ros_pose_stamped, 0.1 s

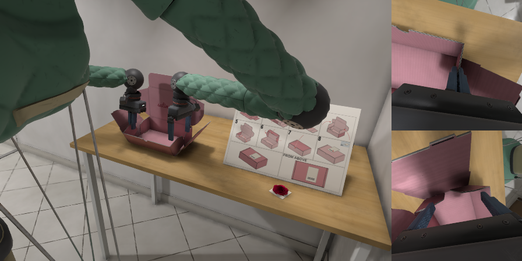R 600 -99 85, -9 0 -100, -99 11 9, 109. L 584 131 71, -15 0 -99, 2 100 0, 2. Base. Camera -229 -554 562, 82 37 -44, 43 -90 3
right_pose: {position: {x: 0.6005, y: -0.0993, z: 0.0848}, orientation: {x: 0.668, y: -0.743, z: -0.030, w: 0.034}}
right_gripper: {position: 0.1090}
left_pose: {position: {x: 0.5836, y: 0.1312, z: 0.0706}, orientation: {x: -0.012, y: -0.997, z: -0.001, w: 0.077}}
left_gripper: {position: 0.0024}
base: {forward: 0.0000, left: 0.0000, turn_left: 0.000}

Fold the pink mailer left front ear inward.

right_pose: {position: {x: 0.5986, y: -0.0997, z: 0.0789}, orientation: {x: 0.668, y: -0.741, z: -0.041, w: 0.045}}
right_gripper: {position: 0.1095}
left_pose: {position: {x: 0.5953, y: 0.1304, z: 0.0529}, orientation: {x: -0.007, y: -0.998, z: 0.000, w: 0.068}}
left_gripper: {position: 0.0002}
base: {forward: 0.0001, left: 0.0000, turn_left: 0.000}
